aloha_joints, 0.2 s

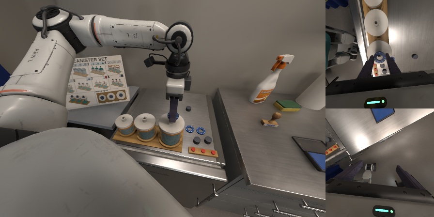R joints -22 132 34 107 -51 84 -138, 399 -300 245, 0 0 -100, -11 -99 0, 128. L joints 123 51 -109 115 -69 88 2, 395 220 174, 0 0 -100, 85 52 0, 45. Torso joints 353. Base. Head 40 42. Camera 133 55 479, 57 48 -67, 64 -76 0
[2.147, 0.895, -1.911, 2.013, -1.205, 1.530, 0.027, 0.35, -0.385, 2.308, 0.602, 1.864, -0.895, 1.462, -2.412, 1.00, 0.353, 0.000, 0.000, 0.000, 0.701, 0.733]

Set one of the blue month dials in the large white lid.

[2.155, 0.906, -1.944, 2.031, -1.213, 1.510, 0.025, 0.29, -0.383, 2.310, 0.603, 1.864, -0.895, 1.464, -2.411, 1.00, 0.353, 0.000, 0.000, 0.000, 0.699, 0.733]
